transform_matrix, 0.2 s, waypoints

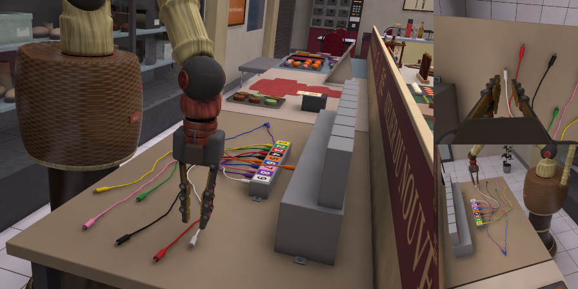R 584 -435 67, 0 1 -100, -99 -11 0, 26. Base. Camera 838 -1136 486, -28 90 -34, 94 32 7
matrix: 0.112 -0.994 0.003 0.584 -0.994 -0.112 0.010 -0.435 -0.010 -0.004 -1.000 0.067; gripper: 0.026
base: 0.000 0.000 0.000

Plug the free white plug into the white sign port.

matrix: 0.111 -0.994 0.003 0.585 -0.994 -0.111 0.002 -0.436 -0.002 -0.003 -1.000 0.056
